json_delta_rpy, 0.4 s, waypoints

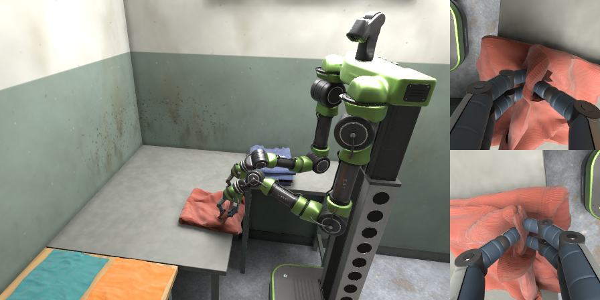R 494 -101 909, 23 0 -97, -96 14 -23, 2, tips 0 -14 146, 12 6 147, -12 5 146. L 510 93 910, 23 0 -97, 97 9 23, 2, tips 0 17 144, 12 -3 145, -12 -1 146. Base. Camera 411 1097 1760, 10 -88 -46, -99 -12 2

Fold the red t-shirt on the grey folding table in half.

{"right": {"position": {"x": -14.6, "y": 1.2, "z": -31.9}, "rotation": {"roll": 0.2, "pitch": -0.6, "yaw": 0.0}, "grip": 0.00, "thumb": {"thumb_x": 0.0, "thumb_y": 31.9, "thumb_z": -18.9}, "index": {"index_x": 0.0, "index_y": -24.9, "index_z": -14.3}, "middle": {"middle_x": 0.0, "middle_y": -23.9, "middle_z": -13.8}}, "left": {"position": {"x": -15.2, "y": 3.0, "z": -32.8}, "rotation": {"roll": 0.2, "pitch": -0.6, "yaw": 0.0}, "grip": 0.00, "thumb": {"thumb_x": 0.0, "thumb_y": -27.0, "thumb_z": -14.0}, "index": {"index_x": 0.0, "index_y": 21.1, "index_z": -12.2}, "middle": {"middle_x": 0.0, "middle_y": 22.2, "middle_z": -13.0}}}
